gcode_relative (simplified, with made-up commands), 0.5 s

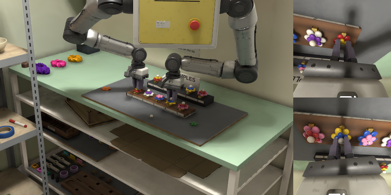R 265 -20 68, 0 0 -100, 43 90 0, 14. L 394 146 68, 0 0 -100, 65 76 0, 14. Base. Camera -1465 89 836, 91 1 -41, 1 -100 1

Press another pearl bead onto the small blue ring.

T1 G91 G1 X0.0 Y0.1 Z-0.2 A0.0 B0.0 C0.0 S24.9
T2 G91 G1 X0.0 Y0.0 Z0.0 A0.0 B0.0 C0.0 S25.0
